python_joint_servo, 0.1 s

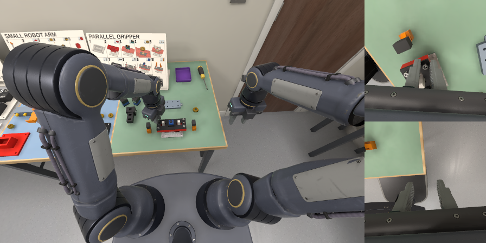R joints 13 1 16 119 -23 63 14, 337 -249 172, 0 0 -100, 0 -100 0, 40. L joints -44 39 -32 106 0 46 79, 428 87 79, 0 0 -100, 88 -48 0, 16. Torso joints 431. Base. Head -4 58. Camera 41 -6 670, 53 -4 -85, -7 -100 0
right.servo_j([0.227, 0.024, 0.285, 2.082, -0.401, 1.092, 0.251])
right.gripper.move(0.040)
left.servo_j([-0.770, 0.676, -0.555, 1.851, 0.002, 0.798, 1.371])
left.gripper.move(0.016)
torso.move(0.431)
base.move(0.000, 0.000, 0.000)
head.move(-0.071, 1.014)

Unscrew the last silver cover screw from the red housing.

left.servo_j([-0.690, 0.657, -0.445, 1.842, -0.093, 0.803, 1.053])
